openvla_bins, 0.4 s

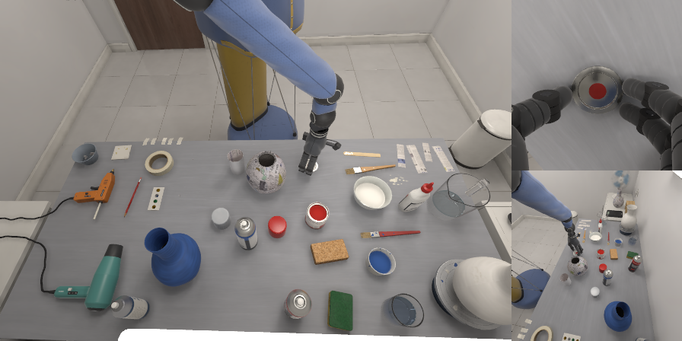R 221 -35 1010, 4 53 85, -48 76 -45, 54, tips 0 -39 176, 15 38 178, -15 38 178. Camera 874, -5 -53 -85

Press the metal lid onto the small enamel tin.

128 130 131 128 128 128 96 128 128 128 128 128 128 128 128 128
